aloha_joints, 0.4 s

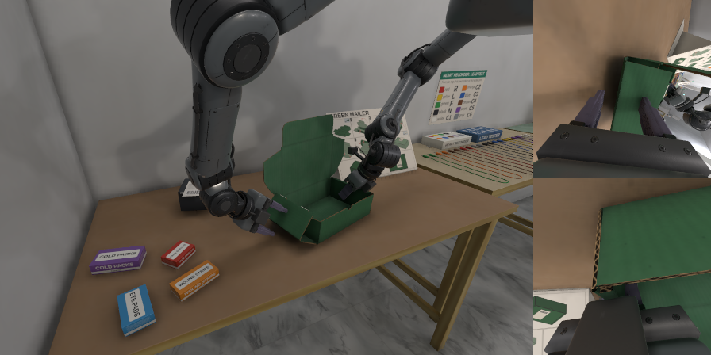R joints 50 11 -122 89 -29 -69 -32, 330 -22 35, 54 -2 -84, 0 100 -2, 13. L joints 35 58 -88 72 -30 39 -81, 331 298 60, -1 -78 -62, 0 -62 78, 62. Torso joints 619. Base. Camera -126 685 461, 72 -56 -41, -62 -78 -1
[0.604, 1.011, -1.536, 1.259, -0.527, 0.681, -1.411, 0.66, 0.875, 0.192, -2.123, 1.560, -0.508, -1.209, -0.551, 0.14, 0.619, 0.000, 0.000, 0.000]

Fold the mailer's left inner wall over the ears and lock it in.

[0.541, 1.096, -1.470, 1.598, -0.423, 0.239, -1.290, 0.66, 0.884, 0.158, -2.191, 1.538, -0.456, -1.238, -0.546, 0.00, 0.619, 0.000, 0.000, 0.000]
